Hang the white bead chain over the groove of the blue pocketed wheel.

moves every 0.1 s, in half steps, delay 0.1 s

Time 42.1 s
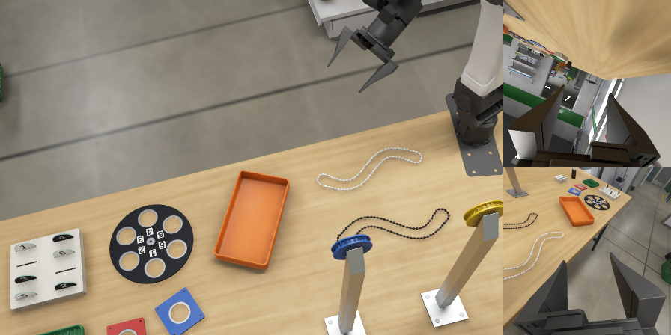C559 R524708421432546443427457552075 L537710256408540500508519402075

hold
R501502496504496501500
R500504492509492505493
R500506484519482507500
R500508471530470512495
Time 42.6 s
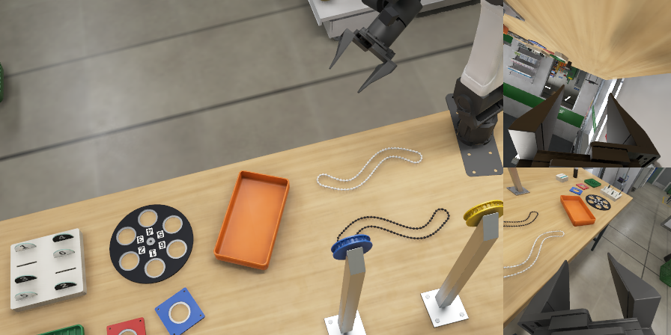C559 R525708420433546442426454548068 L537710256408540500508519402075

R500510461541460517500
R502510455548456521494
R504512455550454522500
R502514455550452522494
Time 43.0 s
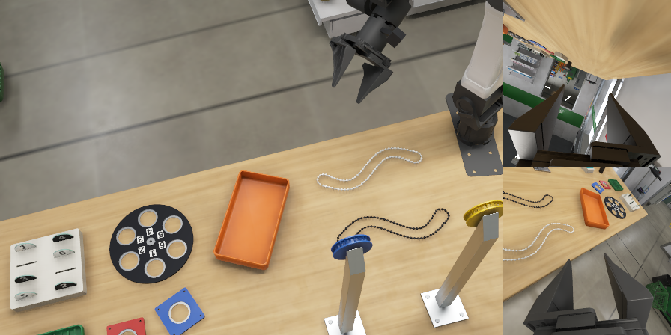C559 R525710413443555439423437515057 L537710256408540500508519402075

R501516457548452521500
R501514459550452522495
R501512459550452522500
R501514459550452522494
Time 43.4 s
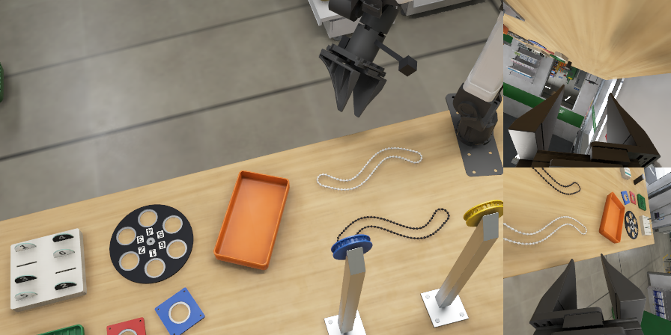C559 R525713404454567442435430471046 L537710256408540500508519402075

R501516459549452524500
R499518458549452524494
R501520457550452522500
R503522457548454521495
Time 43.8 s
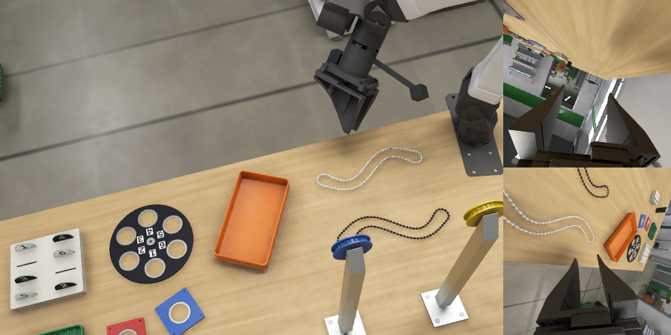C559 R525716396460578452460438433034 L537710256408540500508519402075

R503524457548454521500
R501524457548452521494
R499524456550452522500
R499524458550452522495
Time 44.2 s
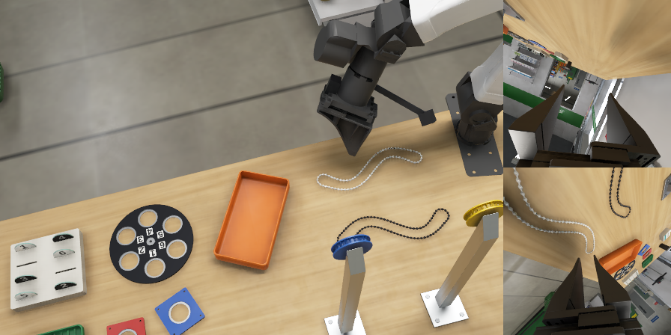C559 R526720388462586466492460409023 L537710256408540500508519402075

R499524458548454521500
R498522460544456520500
R501520467537464516500
R502516478528474512500
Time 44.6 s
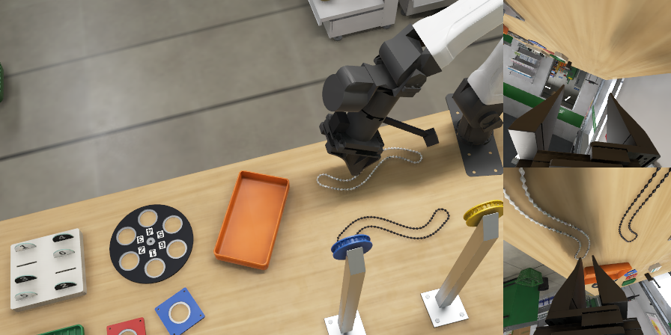C559 R525724380458588480523489403018 L537710256408540500508519402075

R503508488515484506500
R502504494
hold
R500504500502500501500
hold
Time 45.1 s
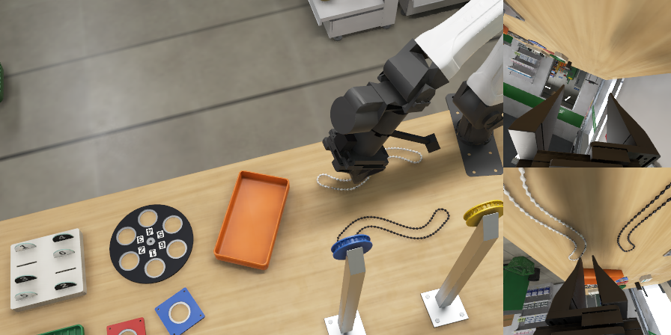C559 R525725378456588484532499405018 L537710256408540500508519402075

hold
R500510500502498499500
R499520498
R499532498503498497500
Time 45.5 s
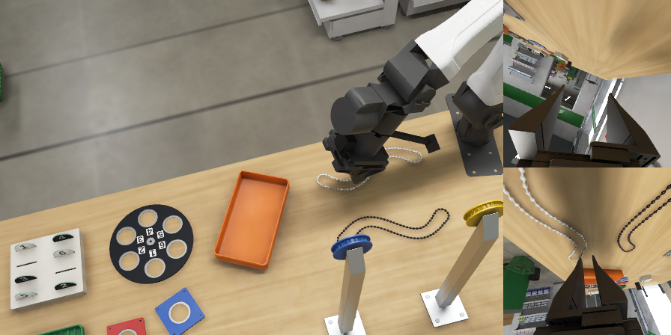C559 R525726378456588485533500405018 L537710256408540500508519402075

R499538498
R499536498502498499500
R498530499
R500522500
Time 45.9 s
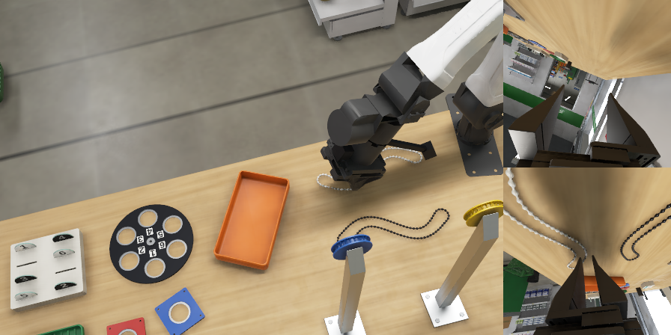C559 R525731377457589485533500406018 L537710256408540500508519402075

R500516500
R501510502
hold
hold
R502508501502498501489
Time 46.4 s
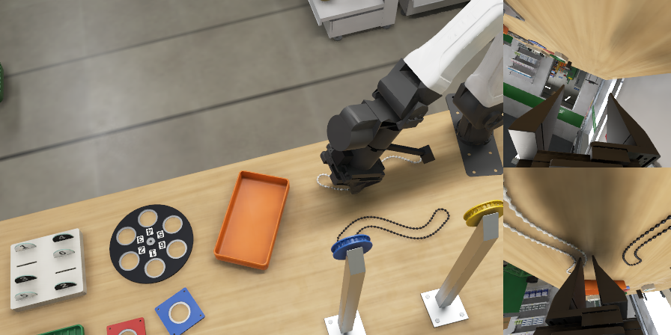C559 R525734377457589485534500406018 L537710256408540500508519402075

hold
hold
R502508499499500498497
hold
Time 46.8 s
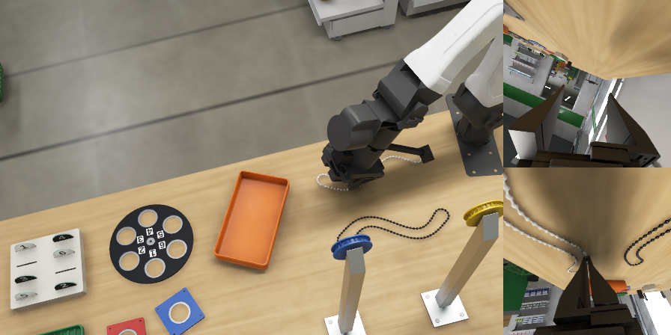C559 R525734378457589486534502406004 L537710256408540500508519402075

R503508497499498498506
hold
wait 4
R502502499500498500500
R503494497499496502500
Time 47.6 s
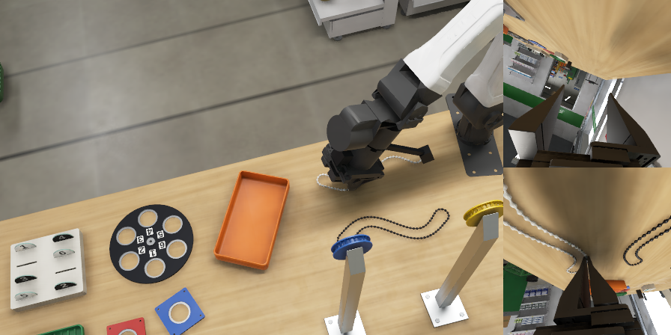C559 R525734377457589485534501406004 L537710256408540500508519402075

R502482494497494503500
R498468491495490505500
R493448488494486509500
R488430484491482512500
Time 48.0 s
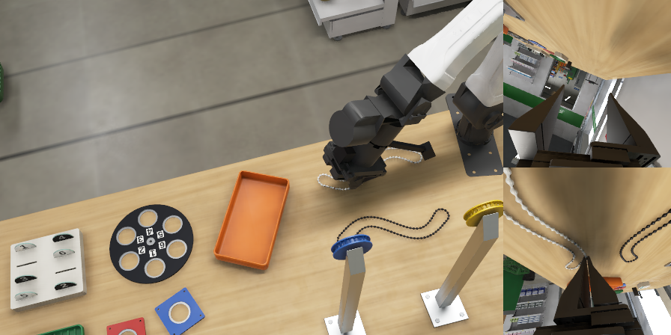C559 R525731377456588482538500407004 L537710256408540500508519402075

R486414484489480516500
R486402482487478517500
R486390482486474519500
R485382479485472519500
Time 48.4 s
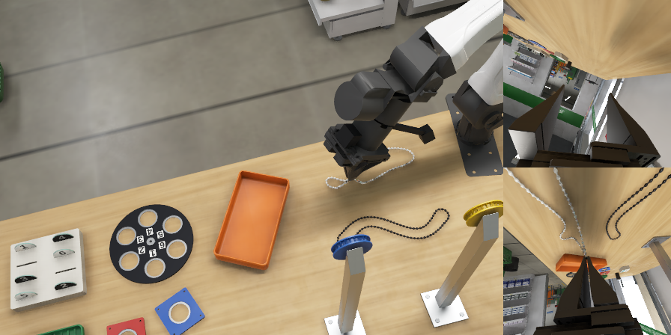C559 R522715374451582470550498413004 L537710256408540500508519402075

R484376475484472521500
R483376471484470521500
R481382464484470521500
R476386458485470519500
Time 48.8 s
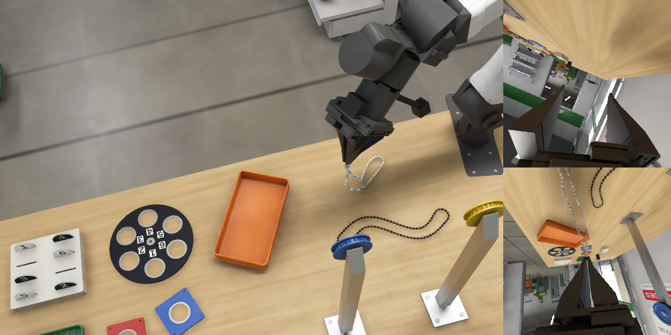C559 R519693369448571453565497424004 L537710256408540500508519402075

R471394448485470517500
R464400442486470515500
R457410436486470513500
R455422430487470511500
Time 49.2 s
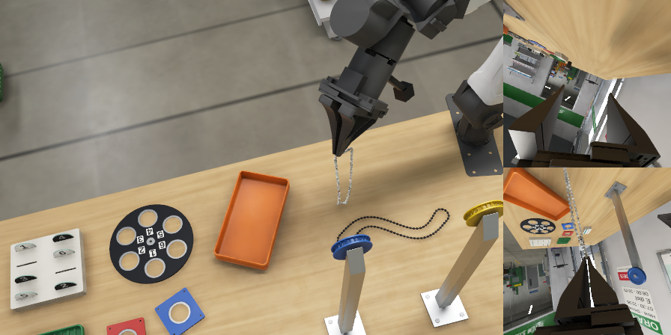C559 R514675360451562438577498437004 L537710256408540500508519402075

R450430418485470508500
R446436411485470508500
R444442408485470508500
R450450410488472507500
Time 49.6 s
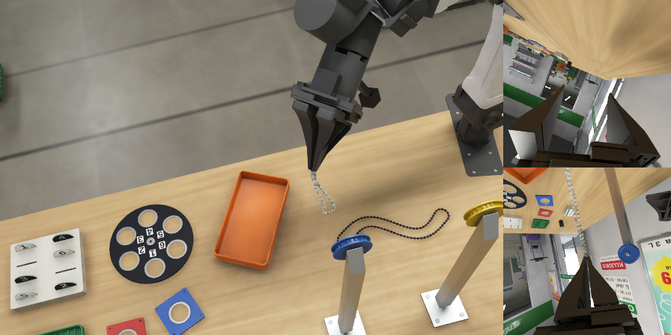C559 R503660344461551423589499454004 L537710256408540500508519402075

R462458417490476506500
R474466422491478504500
R486472430493482502500
R494476438493484502500
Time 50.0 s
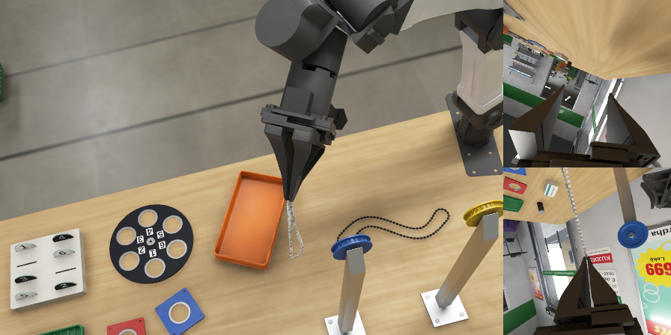C559 R496652329472544415595500468004 L537710256408540500508519402075

R504480447496488501500
R510486457498492501500
R515492469
R518498478
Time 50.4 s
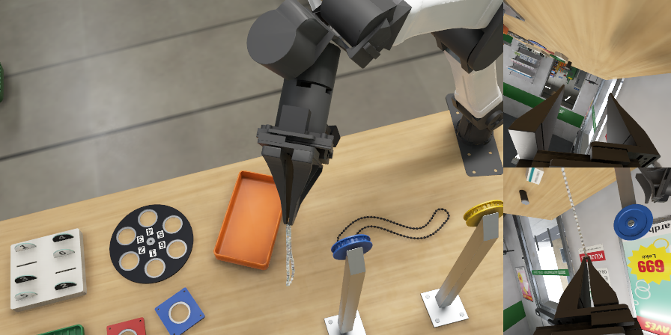C559 R496648320477541412597501475004 L537710256408540500508519402075

R514500485
R509500490
R505496495498500499500
R504494499
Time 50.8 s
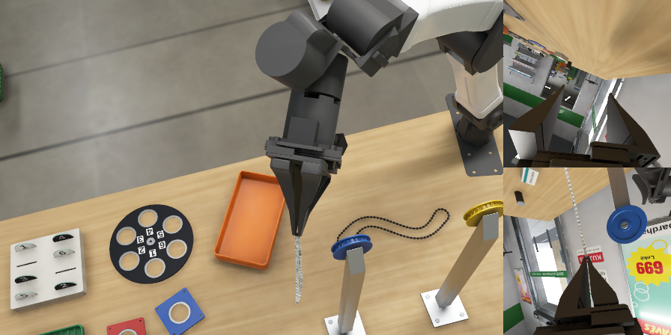C559 R498648317477542412597500475004 L537710256408540501508519402075

hold
hold
R509494498
R513494497
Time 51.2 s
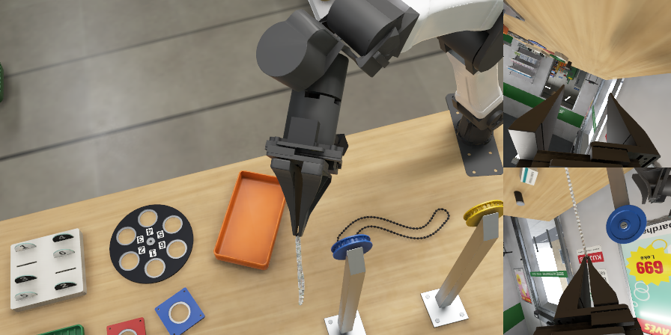C559 R499648317477541412597500475004 L537710256408540500508519402075

R522496496
R531496494
R537496494
R537496494
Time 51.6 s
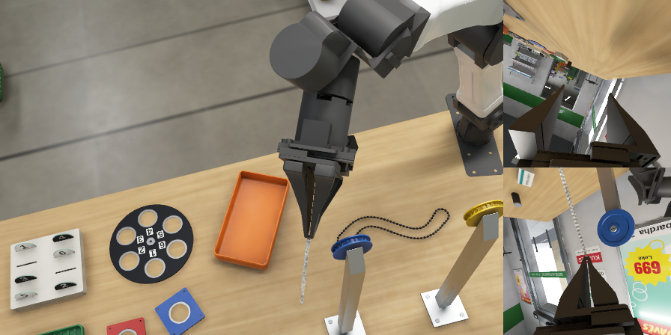C559 R503649316478541412597499475004 L537710256408540500508519402075

R534496497499500502500
R531498502
R533498507
R534496511
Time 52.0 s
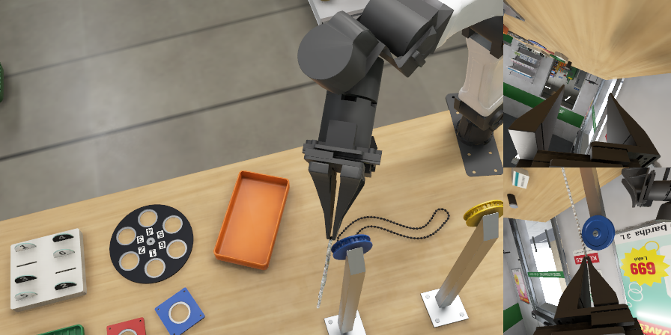C559 R509649316478541412597500475004 L537710256408540500508519402075

R538496519
R541496524
R549496519
R551496512
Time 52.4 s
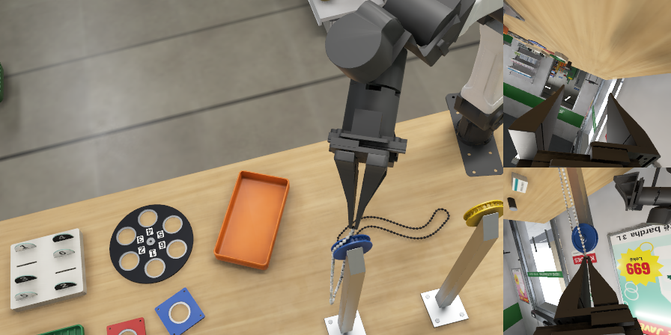C559 R516649319478541412597500475004 L537710256408540500508519402075

R546502498
R536512491
R522522487
R511528491
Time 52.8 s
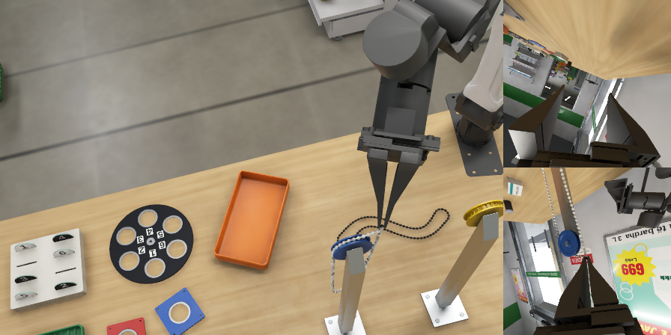C559 R523649319478541412597500476004 L537710256408540500508519402075

R504526495
R502518499
R502508501
hold
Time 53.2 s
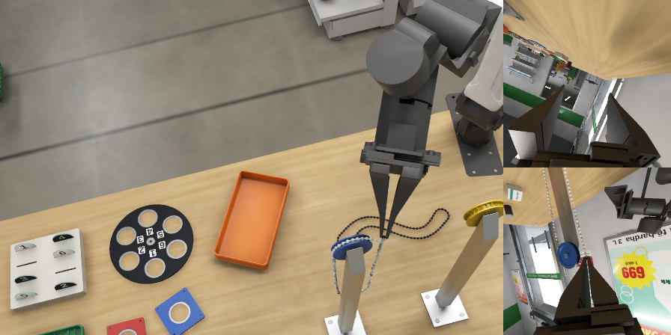C559 R524655318478541412597500475004 L537710256408540500508519402075

hold
R500500500
hold
hold
hold
R500500500
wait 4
R500500500500500500510
hold
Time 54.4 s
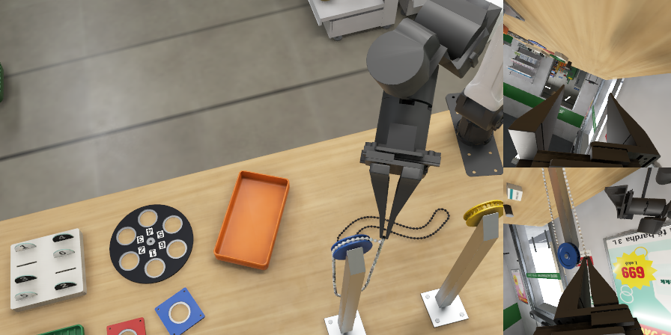C559 R524655318477541412597500475004 L537710256408540500508519402075

hold
hold
hold
hold
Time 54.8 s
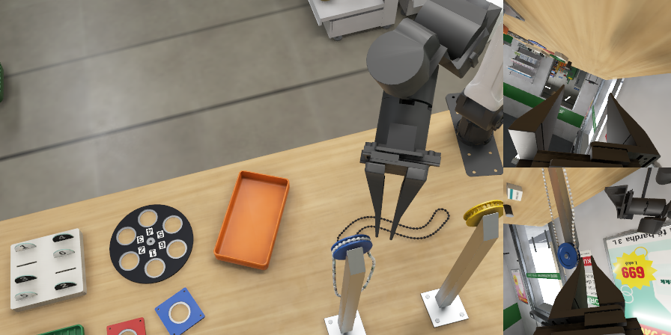C559 R524655318477541412597500475014 L537710256408540500508519402075

hold
hold
hold
hold
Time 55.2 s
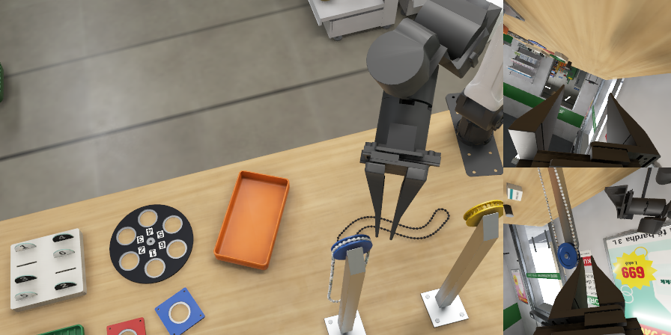C559 R524655318477541412597500475014 L537710256408540500508519402075

hold
R506500510
R513500522500500500513
R519496545500504500500
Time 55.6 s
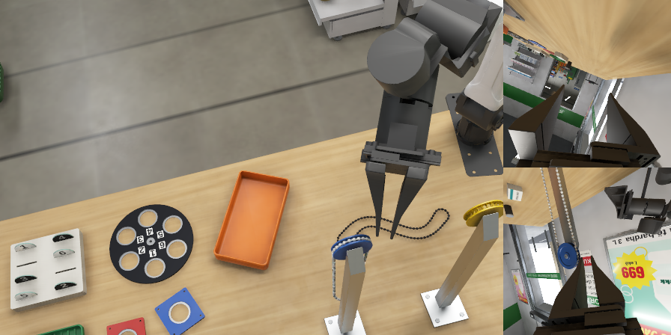C559 R524655319477541412597500475014 L537710256408540500508519402075

R521492566500510500533
R522490581498518499500
R523490583500522500511
R519492567500520500500
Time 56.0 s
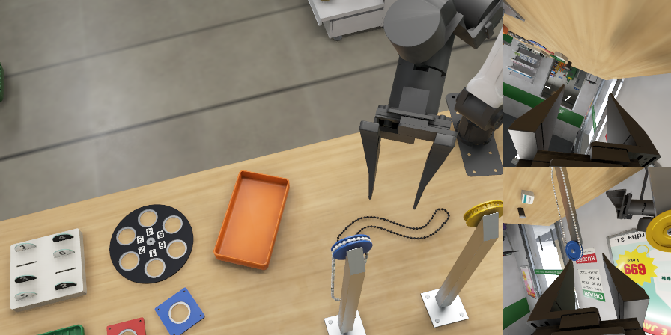C559 R528653331470540413595500467060 L537710256408540500508519402075

R512496547501516498500
R506500524
R503504511
R503504505
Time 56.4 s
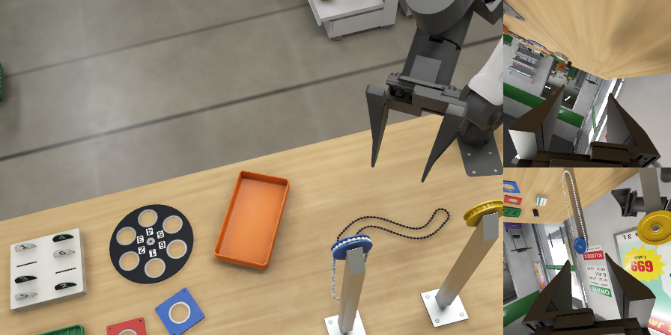C559 R530652338463540416591500460060 L537710256408540500508519402075

hold
hold
hold
hold
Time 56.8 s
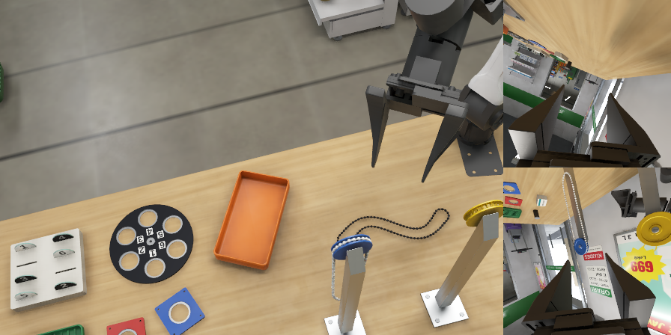C559 R530652338463540416592500460060 L537710256408540500508519402075

hold
hold
hold
hold
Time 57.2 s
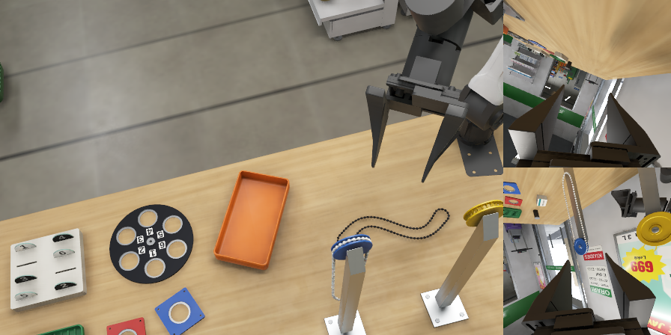C559 R530652338463540416592500460060 L537710256408540500508519402075

done
